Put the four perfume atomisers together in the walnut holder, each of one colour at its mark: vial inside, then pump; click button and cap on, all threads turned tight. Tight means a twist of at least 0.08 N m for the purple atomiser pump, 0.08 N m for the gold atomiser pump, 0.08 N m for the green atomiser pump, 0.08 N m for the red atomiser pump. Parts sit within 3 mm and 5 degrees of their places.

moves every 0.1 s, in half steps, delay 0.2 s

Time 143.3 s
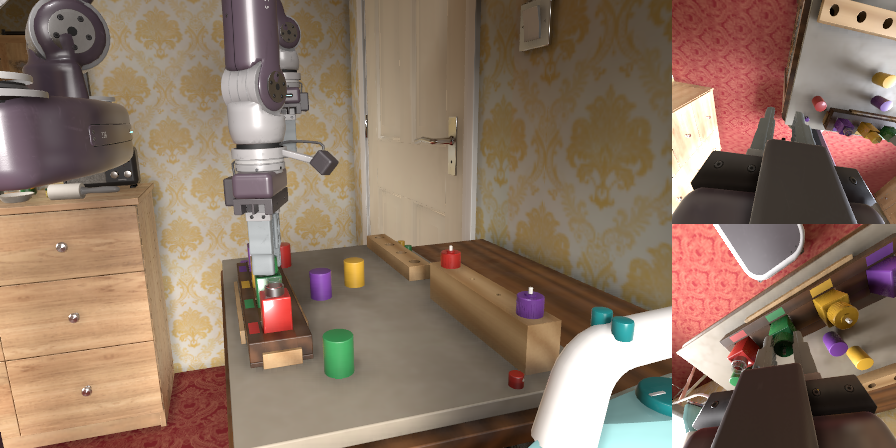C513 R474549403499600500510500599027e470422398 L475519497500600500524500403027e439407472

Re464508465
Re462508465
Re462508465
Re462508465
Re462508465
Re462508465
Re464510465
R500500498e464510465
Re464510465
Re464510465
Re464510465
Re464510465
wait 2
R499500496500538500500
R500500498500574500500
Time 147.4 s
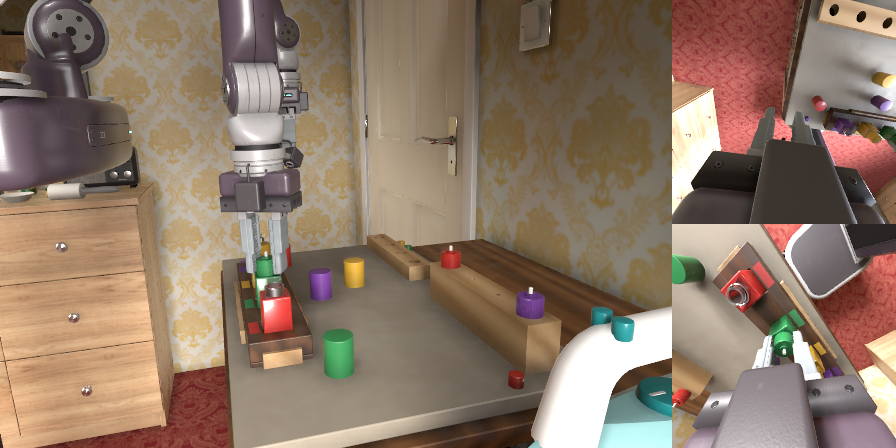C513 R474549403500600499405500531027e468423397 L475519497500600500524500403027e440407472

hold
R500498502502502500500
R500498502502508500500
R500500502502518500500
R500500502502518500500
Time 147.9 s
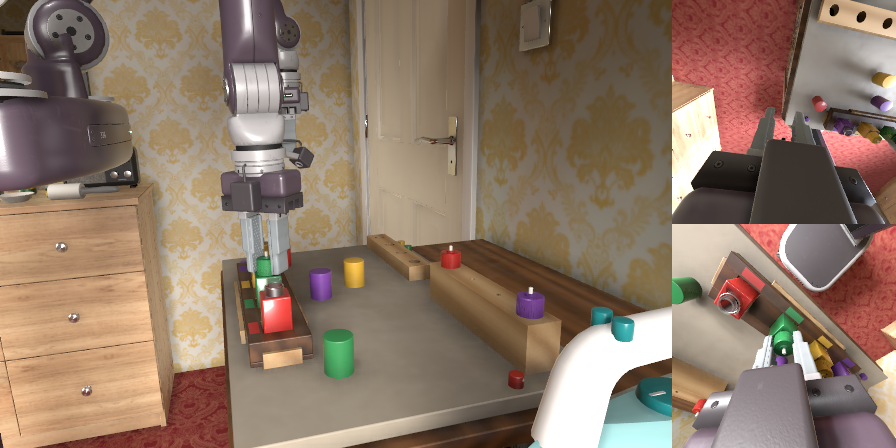C513 R474549403500600499409500541027e468423397 L475519497500600500524500403027e440407472

R500500502502510500500
hold
hold
R500500500500502500515
hold
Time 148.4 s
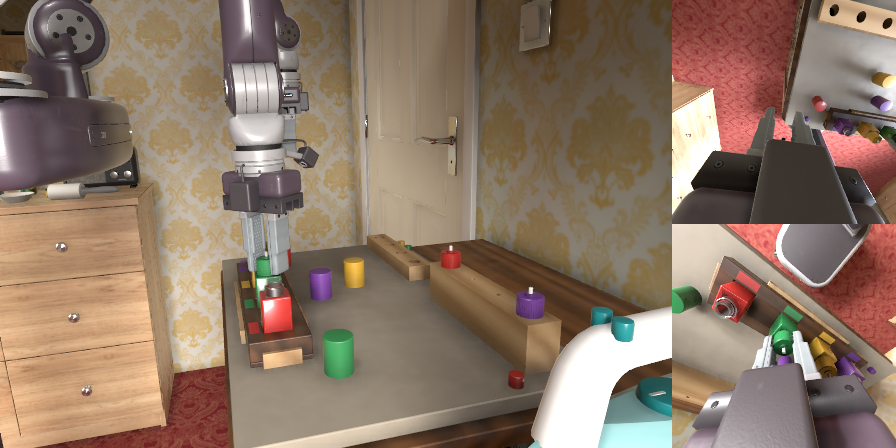C513 R475549403500600499413500549027e468423397 L475519497500600500524500403027e440407472

hold
R498498498502500500500
R498496498502476500500
R497492496500432500500
R497492496500400498500
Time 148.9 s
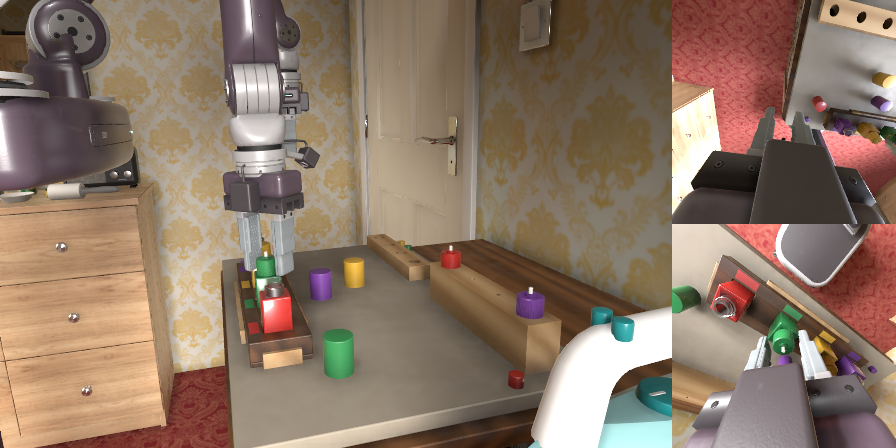C513 R475550403500600500412500548042e468423397 L475519497500600500524500403027e440407472

R497492496500390498500
R498492498500390498500
R497492496500390500500
R497492496500390500500
R499492496500392498500
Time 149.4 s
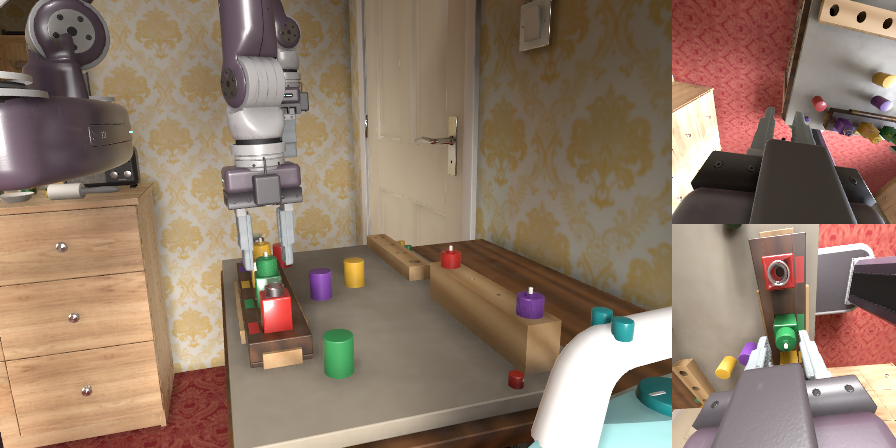C513 R475547403500600500414500449042e468421397 L475519497500600500524500403027e440407472

R497492496500392498500
R497492496500390498500
R497492495500390500500
R499492496500392500500
R497492495500392498500
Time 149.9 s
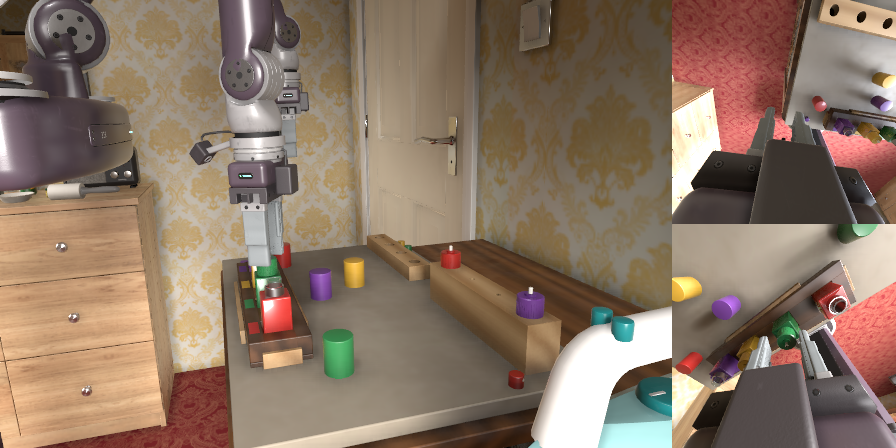C513 R475545403500600501500501400042e468419396 L475519497500600500524500403027e439407472

R497492496500392498500
R497492496500390498500
R497494495498390498500
R499492494498392498500
R499492494498392500500
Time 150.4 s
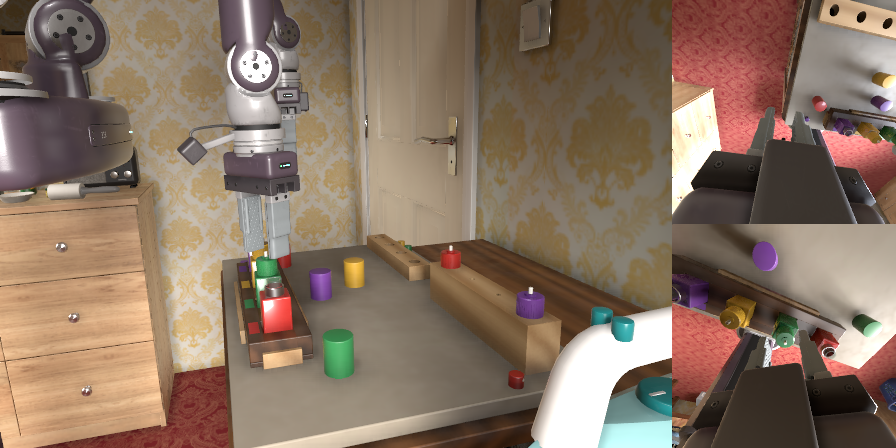C513 R475543403500600501580500441042e467417396 L475519497500600500524500403027e440407472

R499492496500390500500
R498492498500390498500
R502486500500416500500
R512474499500460500500
R527474502500504500500
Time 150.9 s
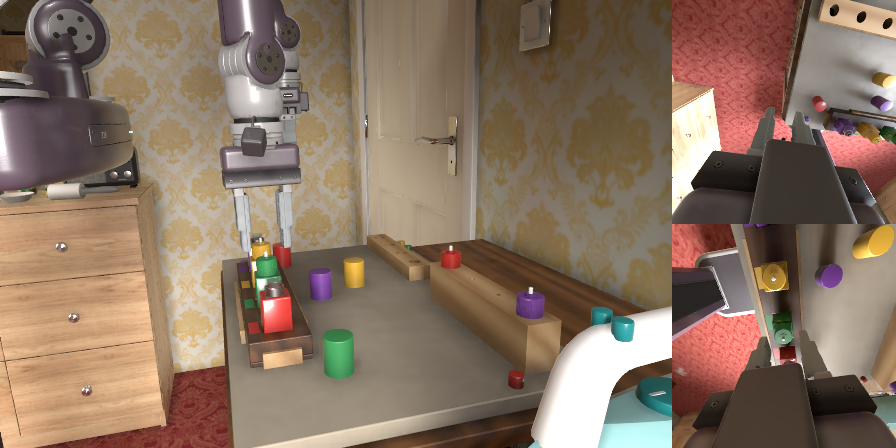C513 R475541403500600500591500542042e466415395 L475519497500600500524500403027e440407472

R542486505500538500500
R559496508500560500500
R580498512500572500500
R595498515500580500500
R601500515500582498500
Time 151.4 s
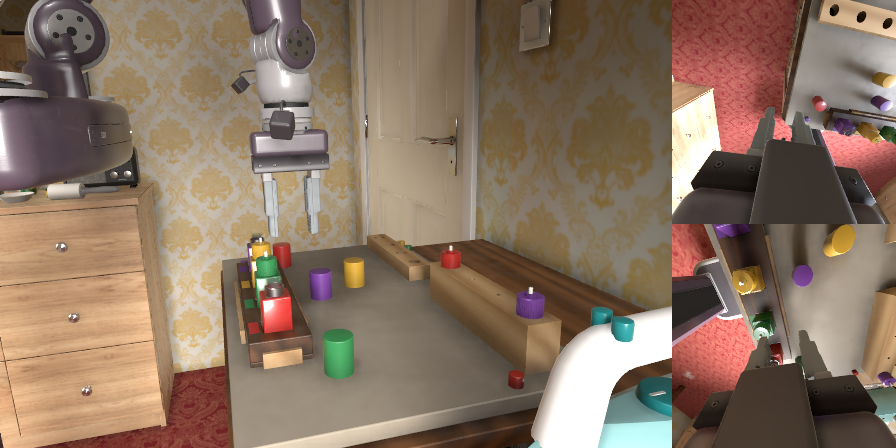C513 R486537405499600500599501516042e468414391 L475519497500600500524500403027e440407472

R601500515500582498500
R601498515502582498500
R601498515502582498500
R599498516500582498500
R591498516500576498500
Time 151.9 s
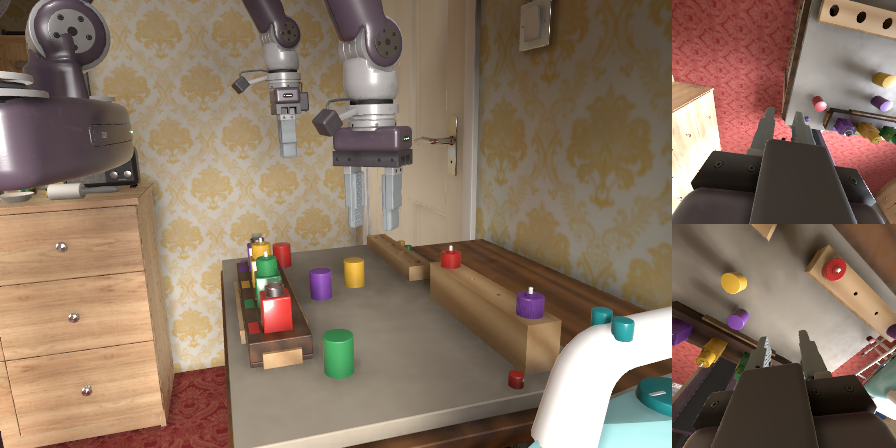C513 R514537410499600500582501443042e479422389 L475519497500600500524500403027e439407472

R580500512502566498500
R563502509502554498500
R549504508502544498500
R532512506502530498500
R515524503
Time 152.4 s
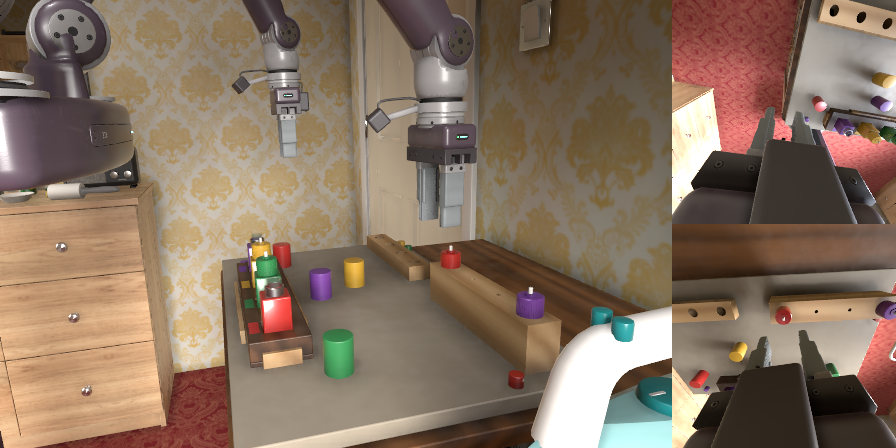C513 R537538414499600500530500405042e489438388 L475519497500600500524500403027e439407472

R506522501500502498500
R502510500
R498502498
hold
hold
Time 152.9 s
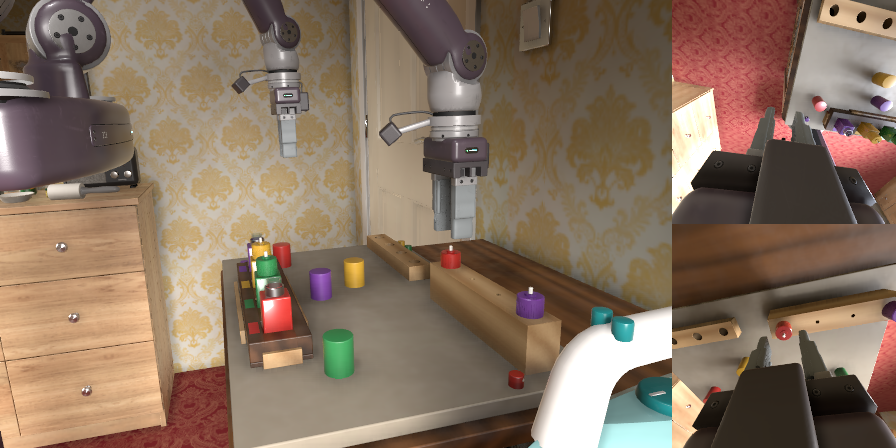C513 R539542415500600500525500403042e490443388 L475519497500600500524500403027e439407472

hold
R498498498
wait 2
R496524499
R496548499
R498550498
R500538498
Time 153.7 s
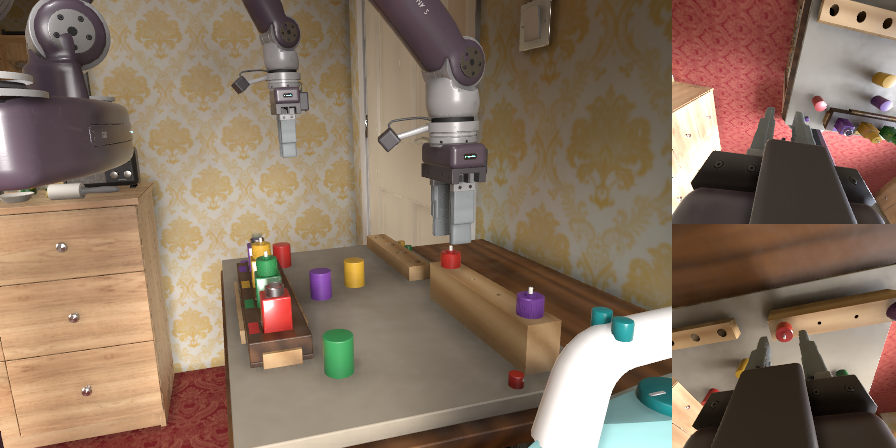C513 R539546415500600500525500403042e490444389 L475519497500600500524500403027e439407472

R500520498
R498506498
hold
R498498498500500500460
R500498498500500500460
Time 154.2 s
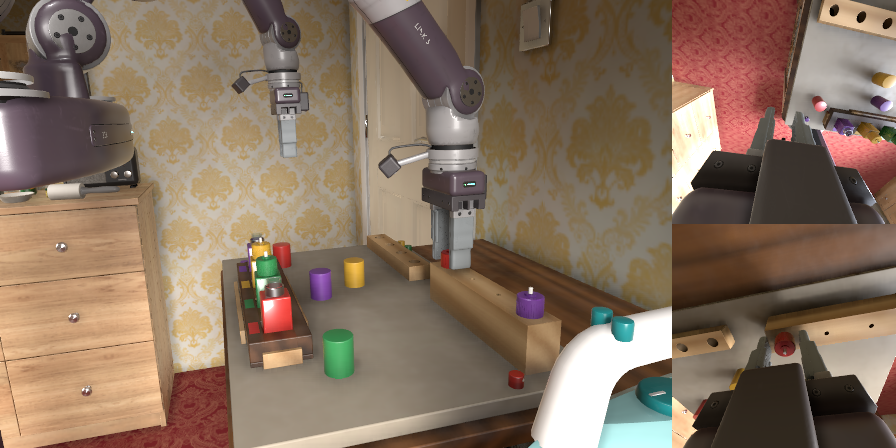C513 R539553415500600500525500403042e492451389 L475519497500600500524500403027e439407472

R500498498502500500474
hold
hold
hold
R498468498
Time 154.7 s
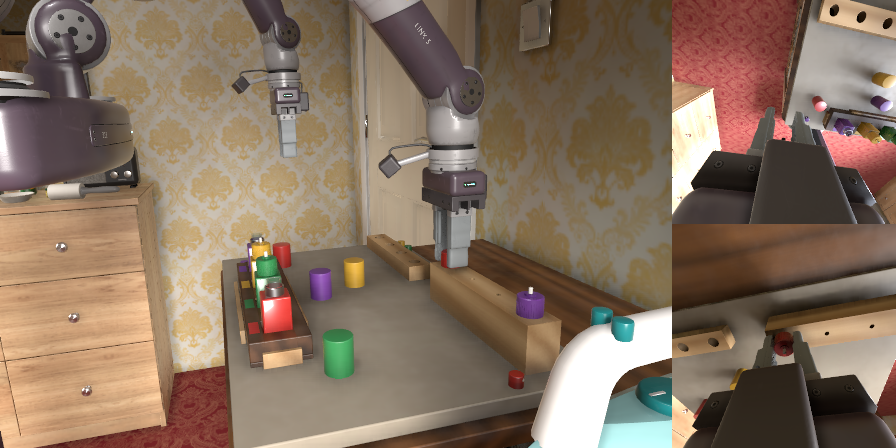C513 R539553415500600501525501403027e492451389 L475519497500600500524500403027e439407472

R498436498
R498418498
R493418495
R474428485
R451442471
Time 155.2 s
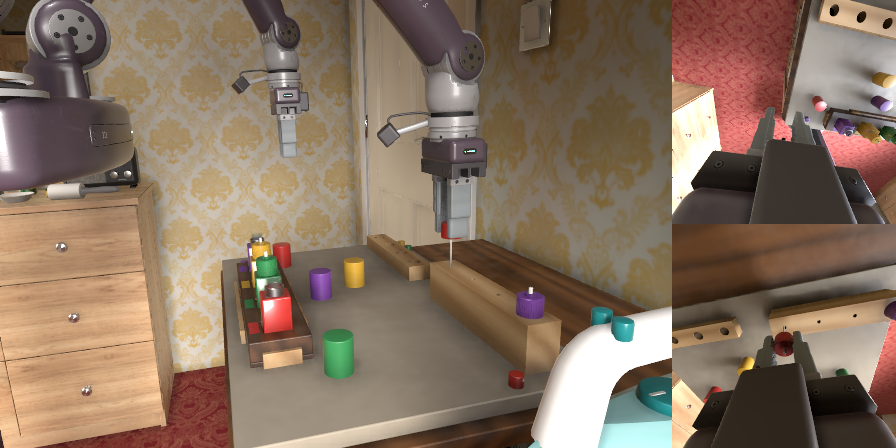C513 R539540415501600501525501403027e490442388 L475519497500600500524500403027e439407472

R429460462
R413476455
R406482450
R406484450
R406484450498500502500
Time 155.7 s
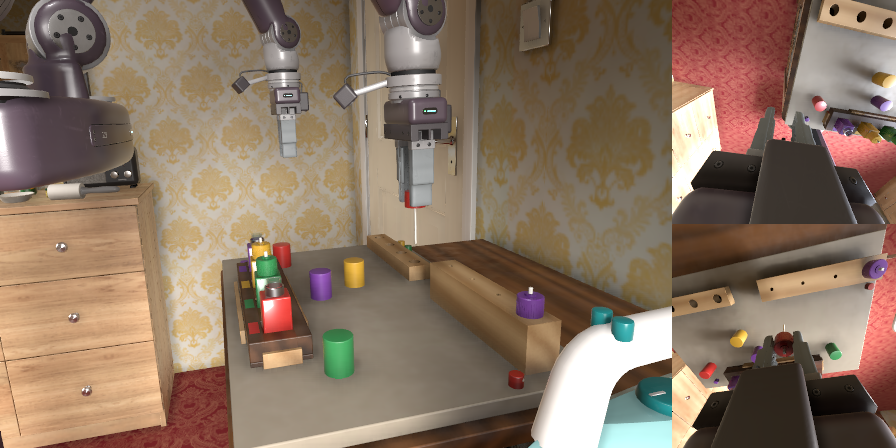C513 R520529405501600501525501403027e479419383 L475519497500600500524500403027e439407472

R406484450
R406484450
R406484450
R406484452
R410486453
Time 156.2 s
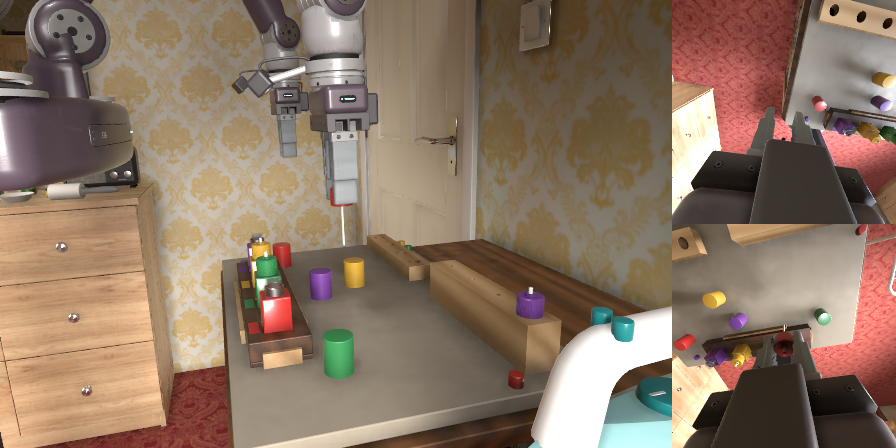C513 R495525392501600501525500403027e467405377 L475519497500600500524500403027e440407472

R427500462
R449516472
R474530485
R491532494
R498518498
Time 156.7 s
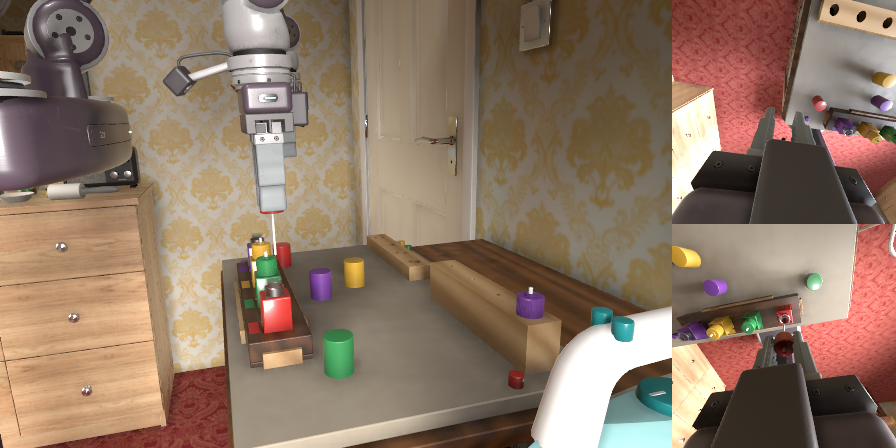C513 R479525384500600500525500403027e462401374 L475519497500600500524500403027e440407472

R498504498
hold
hold
R498514498
R500532498
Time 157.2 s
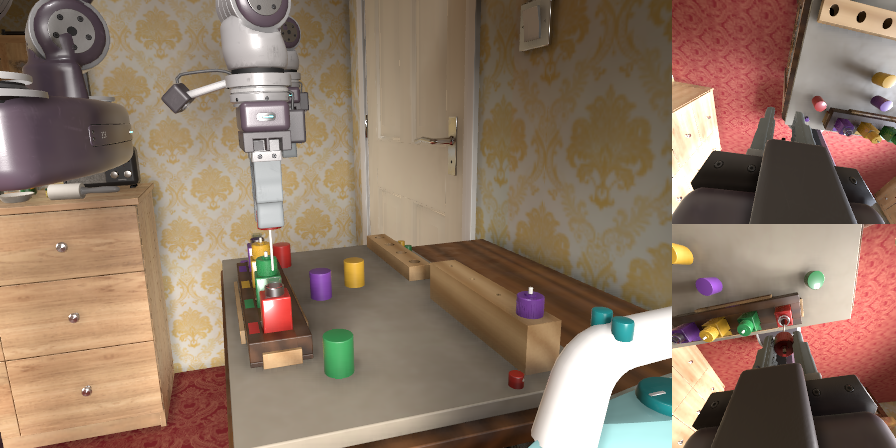C513 R479529384500600500525500403027e465404376 L475519497500600500524500403027e439407472

R500546500
R500552498
R498548498
R498536498
R498520498
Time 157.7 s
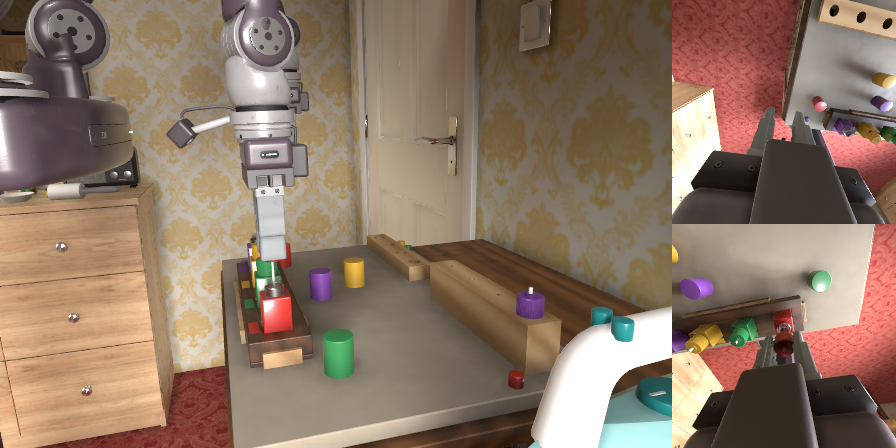C513 R479541384500600500525500403027e474414381 L475519497500600500524500403027e440407472

hold
hold
hold
R498510498
R500520498
R500522498
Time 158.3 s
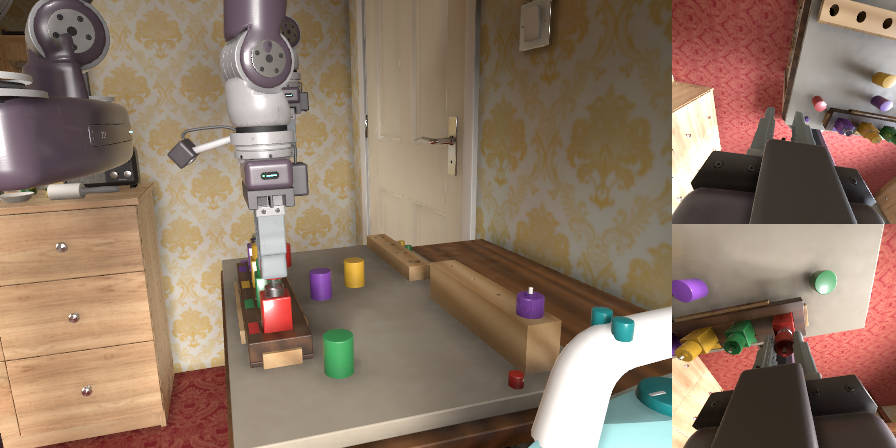C513 R479544384500600500525500403027e476418382 L475519497500600500524500403027e440407472

R500516498
R498510498
hold
hold
hold
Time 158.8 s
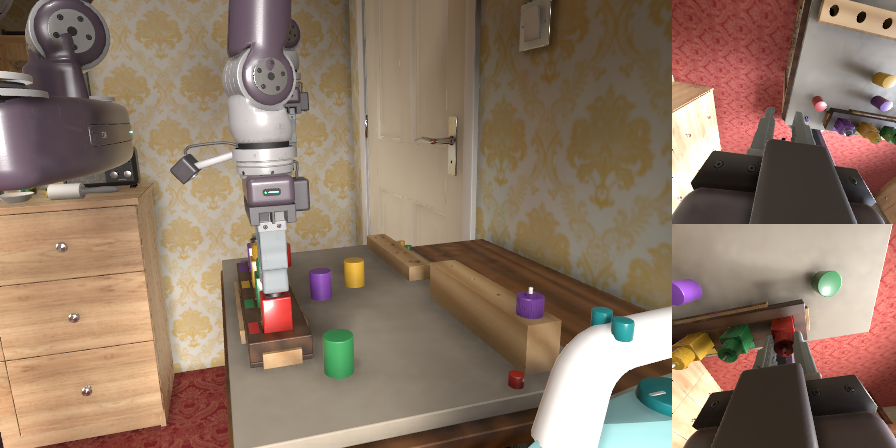C513 R479548384500600500525500403027e478421383 L475519497500600500524500403027e440407472

R498502498500550500500
R498502498500598500500
R498502498502618500500
R500502498502618500500
R500502498502618500500
